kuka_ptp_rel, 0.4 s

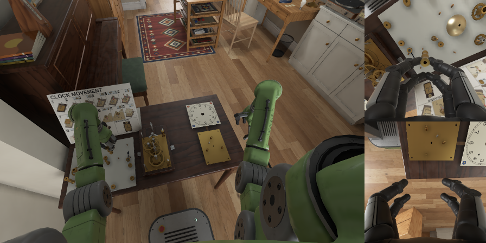R joints 30 -15 65 64 63 -152 33, 432 -398 208, 0 0 -100, 100 0 0, 69, tips 18 -43 147, 18 42 147, -18 42 147, -18 -42 146. L joints 8 -7 63 46 44 -126 -82, 521 262 148, 0 1 -100, 47 88 1, 8, tips 19 11 146, 18 -13 146, -18 -4 146, -18 7 146. Torso joints 803. Base. Camera 103 -16 858, 55 -12 -82, -21 -98 0

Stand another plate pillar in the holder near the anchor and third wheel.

R: PTP_REL {A1 0.01, A2 -0.08, A3 0.06, A4 0.05, A5 0.03, A6 -0.03, A7 0.01}
R: GRIP(69.8)
L: PTP_REL {A1 -9.83, A2 8.94, A3 0.06, A4 -9.86, A5 -0.94, A6 1.61, A7 23.06}
L: GRIP(0.0)
